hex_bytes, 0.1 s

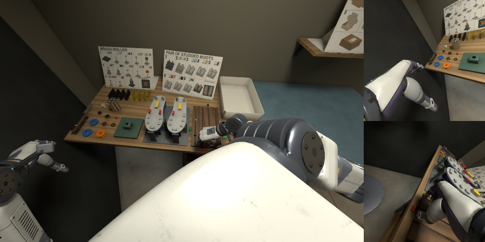R 123 613 281, 0 100 -3, -100 1 10, 21, tips 15 21 124, 15 73 125, 7 43 74, -10 40 66, -21 39 60. L -437 419 146, -4 98 20, 69 18 -70, 96, tips 15 12 123, 21 -106 124, 4 -106 125, -13 -107 122, -28 -104 102. Base. Head -40 54. Camera 672, 0 81 58, 100 0 0

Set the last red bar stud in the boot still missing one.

8087FA8158037F47EBC74800800800800800800800800800800800800800800800800800800800800800000800800800800800800800800800800800800800800800800800800800800
